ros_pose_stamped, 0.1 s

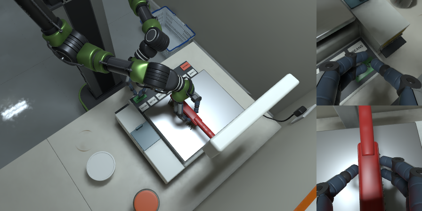R 647 67 179, 59 0 -81, 0 -100 0, 32, tips 0 -25 146, 12 25 147, -12 25 147. L 422 -26 124, 47 -42 -77, -67 -74 0, 4, tips 0 11 145, 12 -10 147, -12 -10 147. Camera 793 -245 984, -29 27 -92, 62 78 3
right_pose: {position: {x: 0.6469, y: 0.0670, z: 0.1793}, orientation: {x: 0.951, y: 0.002, z: 0.310, w: 0.001}}
right_gripper: {position: 0.0323}
right_thumb: {thumb_x: 0.0000, thumb_y: -0.0246, thumb_z: 0.1455}
right_index: {index_x: 0.0115, index_y: 0.0249, index_z: 0.1468}
right_middle: {middle_x: -0.0115, middle_y: 0.0247, middle_z: 0.1468}
left_pose: {position: {x: 0.4219, y: -0.0257, z: 0.1236}, orientation: {x: 0.879, y: -0.337, z: 0.315, w: 0.119}}
left_gripper: {position: 0.0044}
left_thumb: {thumb_x: 0.0000, thumb_y: 0.0112, thumb_z: 0.1455}
left_index: {index_x: 0.0115, index_y: -0.0103, index_z: 0.1469}
left_middle: {middle_x: -0.0115, middle_y: -0.0103, middle_z: 0.1469}

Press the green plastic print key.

right_pose: {position: {x: 0.6472, y: 0.0671, z: 0.1774}, orientation: {x: 0.951, y: 0.003, z: 0.310, w: 0.001}}
right_gripper: {position: 0.0161}
right_thumb: {thumb_x: 0.0000, thumb_y: -0.0091, thumb_z: 0.1397}
right_index: {index_x: 0.0115, index_y: 0.0121, index_z: 0.1429}
right_middle: {middle_x: -0.0115, middle_y: 0.0120, middle_z: 0.1429}
left_pose: {position: {x: 0.4215, y: -0.0308, z: 0.1080}, orientation: {x: 0.877, y: -0.343, z: 0.313, w: 0.122}}
left_gripper: {position: 0.0050}
left_thumb: {thumb_x: 0.0000, thumb_y: 0.0115, thumb_z: 0.1456}
left_index: {index_x: 0.0115, index_y: -0.0106, index_z: 0.1470}
left_middle: {middle_x: -0.0115, middle_y: -0.0106, middle_z: 0.1470}
